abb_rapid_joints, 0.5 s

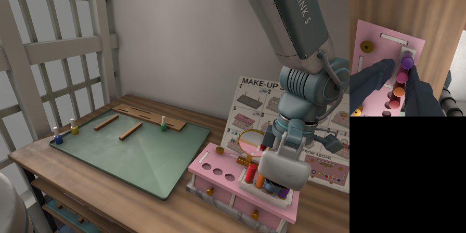R joints 41 48 87 -2 45 -128, 495 -416 144, -1 -1 -100, -100 4 1, 26. Torso joints 298. Base. Camera 111 -376 483, 75 44 -49, 52 -85 4
MoveAbsJ [41.4,48.0,86.6,-1.5,45.3,-127.9], vmax, fine, tool0;
g_MoveTo 25.8;
Set_torso [298.1];
Set_base [0.0,0.0,0.0];

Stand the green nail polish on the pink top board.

MoveAbsJ [41.3,45.9,87.5,-1.6,46.5,-127.8], vmax, fine, tool0;
g_MoveTo 26.9;
